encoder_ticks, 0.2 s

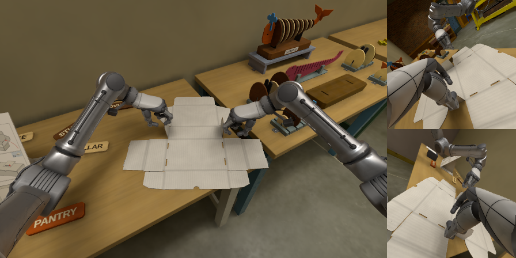R joints 36 43 -28 102 92 -73 -46, 610 -154 96, 2 21 -98, 3 98 21, 10, tips 17 32 123, 18 69 124, 7 47 81, -11 44 71. L joints 39 28 -18 92 79 -85 -46, 656 119 101, 2 -19 -98, -7 98 -19, 10, tips 17 -32 122, 18 -69 123, 7 -47 76, -11 -45 67. Torso joints 777. Base. Head 0 47. Camera 137 -1 635, 68 0 -73, -1 -100 0
2463,2536,1725,3204,3091,1214,1526,10,17,32,123,18,69,124,7,47,81,-11,44,71,2492,2364,1839,3099,2946,1080,1523,10,17,-32,122,18,-69,123,7,-47,76,-11,-45,67,777,0,0,2048,2044,2581

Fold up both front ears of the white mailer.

2412,2562,1736,3263,3092,1225,1534,10,17,32,123,18,69,124,6,47,81,-11,44,71,2428,2389,1851,3200,2960,1071,1550,10,17,-31,122,18,-69,124,6,-47,79,-11,-44,70,777,0,0,2048,2046,2582
